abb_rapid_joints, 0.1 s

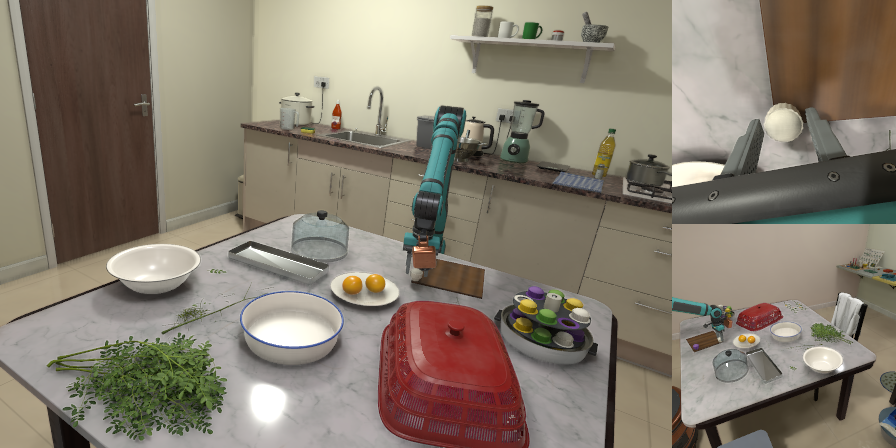R joints -18 4 113 0 63 -6, 630 181 39, 0 0 -100, -39 92 0, 48. Base. Camera 1876 662 654, -79 -51 -34, -57 82 9
MoveAbsJ [-17.6,3.7,112.9,0.1,63.2,-5.7], vmax, fine, tool0;
g_MoveTo 47.9;
Set_base [0.0,0.0,0.0];

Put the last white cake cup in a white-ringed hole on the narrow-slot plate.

MoveAbsJ [-17.6,3.8,113.1,0.1,62.9,-5.7], vmax, fine, tool0;
